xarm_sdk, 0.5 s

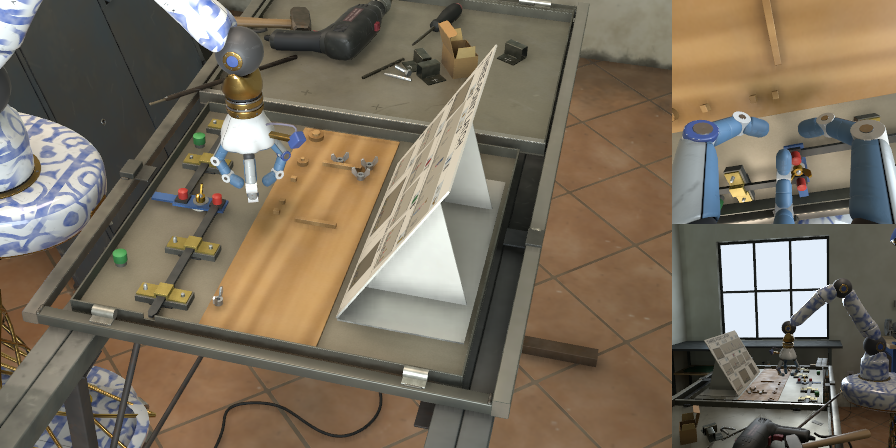R 508 52 952, 6 -3 -100, -65 -76 -2, 36, tips 0 -26 133, 22 13 132, -22 12 132. Base. Camera 1014 -1362 2024, -20 77 -61, 97 26 1
arm.set_servo_cartesian([507.9, 51.8, 951.7, -178.8, -3.8, -40.7])
arm.set_gripper_position(213)
arm.move_thumb(0.0, -26.5, 132.8)
arm.move_index(22.2, 12.6, 132.1)
arm.move_middle(-22.2, 12.5, 132.3)
base.move(0.0, 0.0, 0.0)

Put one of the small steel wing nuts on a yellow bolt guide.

arm.set_servo_cartesian([574.5, 175.5, 950.6, -179.1, -1.1, 9.5])
arm.set_gripper_position(212)
arm.move_thumb(0.0, -26.9, 132.8)
arm.move_index(21.7, 12.3, 132.0)
arm.move_middle(-21.7, 12.2, 132.1)
